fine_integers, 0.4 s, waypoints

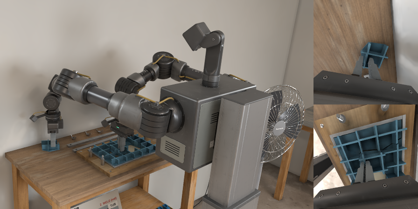R 416 101 54, 0 0 -100, 100 -1 0, 3. L 665 299 33, 0 0 -100, 87 -48 0, 17. Base. Camera -739 1078 808, 66 -67 -33, -69 -72 8
41588,10075,5416,22281,22101,-37,278,66526,29854,3325,27049,15941,36,1674,0,0,0

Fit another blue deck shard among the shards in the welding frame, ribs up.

41588,10075,4416,22251,22044,56,0,66526,29854,2525,26953,16124,5,1674,55,1,-7
